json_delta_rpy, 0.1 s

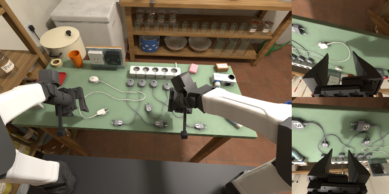R 375 -114 899, 53 8 -85, 1 99 10, 48. L 345 331 885, 40 -12 -91, -22 95 -22, 75. Camera 26 4 1496, 57 3 -82, 6 -100 0

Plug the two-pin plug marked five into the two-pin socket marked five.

{"right": {"position": {"x": 4.3, "y": 25.1, "z": 0.1}, "rotation": {"roll": -1.3, "pitch": -0.6, "yaw": 3.6}}}
